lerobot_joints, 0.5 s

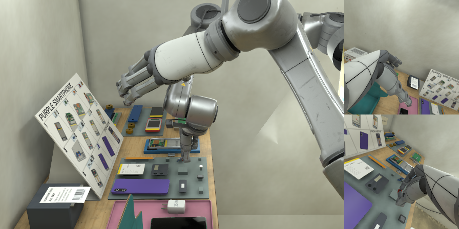R joints 91 37 -105 97 -103 95 -13, 554 -167 58, 12 -3 -99, 8 -100 3, 0, tips 18 38 122, 19 61 124, 7 48 72, -11 44 64. L joints 43 64 -4 131 65 -84 104, 612 265 441, 33 -71 -62, -89 -45 5, 104, tips 9 10 133, 25 -112 135, 7 -113 135, -11 -113 131. Torso joints 722. Base. Camera 580 985 653, 1 -93 -36, -100 1 -4
{"right_j1.pos": 91.3, "right_j2.pos": 37.0, "right_j3.pos": -104.8, "right_j4.pos": 97.1, "right_j5.pos": -103.3, "right_j6.pos": 94.8, "right_j7.pos": -12.6, "right_grip.pos": 0, "right_thumb_x.pos": 17.6, "right_thumb_y.pos": 38.4, "right_thumb_z.pos": 122.4, "right_index_x.pos": 19.2, "right_index_y.pos": 61.3, "right_index_z.pos": 124.0, "right_middle_x.pos": 6.8, "right_middle_y.pos": 48.1, "right_middle_z.pos": 71.5, "right_ring_x.pos": -10.6, "right_ring_y.pos": 44.4, "right_ring_z.pos": 63.8, "left_j1.pos": 43.3, "left_j2.pos": 64.3, "left_j3.pos": -3.7, "left_j4.pos": 131.3, "left_j5.pos": 64.5, "left_j6.pos": -84.3, "left_j7.pos": 103.6, "left_grip.pos": 100, "left_thumb_x.pos": 8.8, "left_thumb_y.pos": 9.9, "left_thumb_z.pos": 133.1, "left_index_x.pos": 24.9, "left_index_y.pos": -112.5, "left_index_z.pos": 134.8, "left_middle_x.pos": 6.5, "left_middle_y.pos": -112.5, "left_middle_z.pos": 135.3, "left_ring_x.pos": -11.4, "left_ring_y.pos": -113.3, "left_ring_z.pos": 131.3, "t1.pos": 722.2, "forward.pos": 0.0, "left.pos": 0.0, "turn_left.pos": 0.0}

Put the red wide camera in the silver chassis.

{"right_j1.pos": 93.9, "right_j2.pos": 47.0, "right_j3.pos": -109.3, "right_j4.pos": 105.4, "right_j5.pos": -116.5, "right_j6.pos": 84.4, "right_j7.pos": -30.1, "right_grip.pos": 0, "right_thumb_x.pos": 18.1, "right_thumb_y.pos": 42.9, "right_thumb_z.pos": 120.8, "right_index_x.pos": 20.0, "right_index_y.pos": 56.4, "right_index_z.pos": 121.8, "right_middle_x.pos": 6.8, "right_middle_y.pos": 48.1, "right_middle_z.pos": 71.4, "right_ring_x.pos": -10.6, "right_ring_y.pos": 43.9, "right_ring_z.pos": 64.3, "left_j1.pos": 43.3, "left_j2.pos": 64.4, "left_j3.pos": -3.7, "left_j4.pos": 131.3, "left_j5.pos": 64.5, "left_j6.pos": -84.3, "left_j7.pos": 103.6, "left_grip.pos": 100, "left_thumb_x.pos": 8.8, "left_thumb_y.pos": 9.9, "left_thumb_z.pos": 133.1, "left_index_x.pos": 24.9, "left_index_y.pos": -112.5, "left_index_z.pos": 134.8, "left_middle_x.pos": 6.5, "left_middle_y.pos": -112.5, "left_middle_z.pos": 135.3, "left_ring_x.pos": -11.4, "left_ring_y.pos": -113.3, "left_ring_z.pos": 131.3, "t1.pos": 722.2, "forward.pos": -0.1, "left.pos": 0.0, "turn_left.pos": 0.0}
